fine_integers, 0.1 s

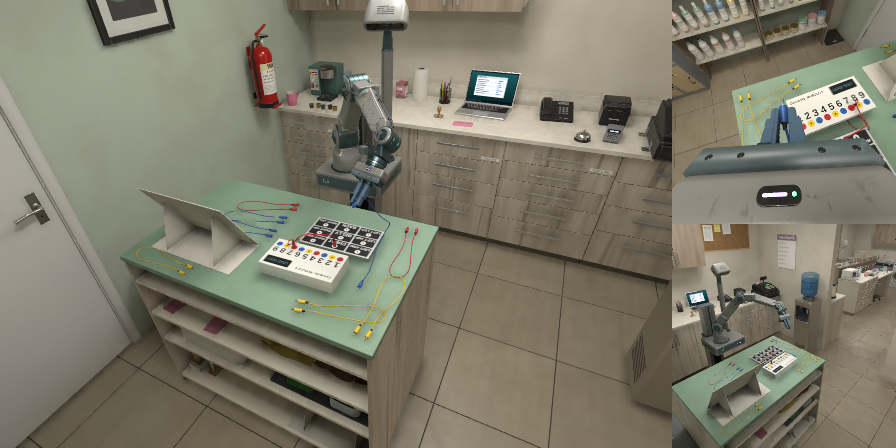R 663 347 310, 72 -18 -67, -25 -97 0, 11. Base. Camera 1626 830 996, -70 -41 -58, -47 88 -6
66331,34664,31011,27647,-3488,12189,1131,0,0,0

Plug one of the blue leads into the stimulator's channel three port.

66678,32499,37558,27351,-4448,11910,0,-3,0,-4
